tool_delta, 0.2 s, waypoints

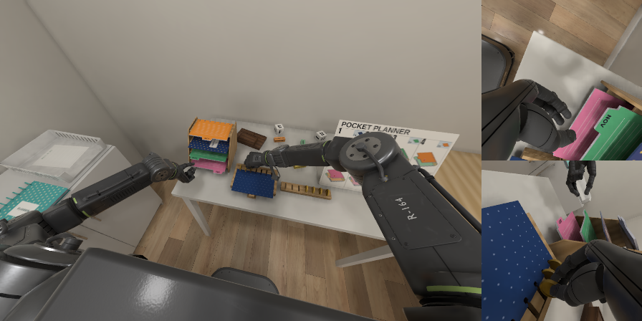R 50 608 452, -5 93 37, -98 -11 14, 0, tips 13 33 104, 19 47 105, 6 46 105, -8 35 47, -18 35 42. L -212 567 418, 49 35 79, 19 -94 30, 14, tips 13 -26 104, 20 -53 105, 5 -53 105, -9 -34 55, -18 -33 50. Base. Camera 1467, 0 78 63, 100 0 0

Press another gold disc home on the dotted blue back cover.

R503499509500500500499t502516493i499492497m499492496r500500500l500500500 L500500500500500500499t500500500i500501500m500500500r500500500l500500500 B500500500
